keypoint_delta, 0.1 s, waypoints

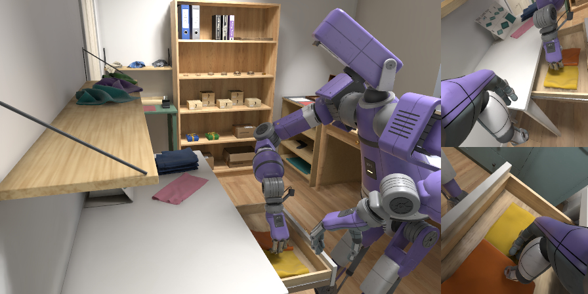R 217 720 969, -8 94 32, 25 33 -91, 21, tips 15 29 124, 21 65 125, 4 65 125, -13 65 122. L 294 497 647, 0 100 0, 83 0 -56, 55, tips 15 -12 125, 21 -82 125, 4 -82 125, -13 -82 122. Base. Camera 1460, 1 33 94, 100 -2 0

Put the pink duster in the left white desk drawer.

R502495494500503497502502487t500500500i500500500r501499499 L500500500497499502504499496t500501499i499501500m500500500r500501500 B500500500
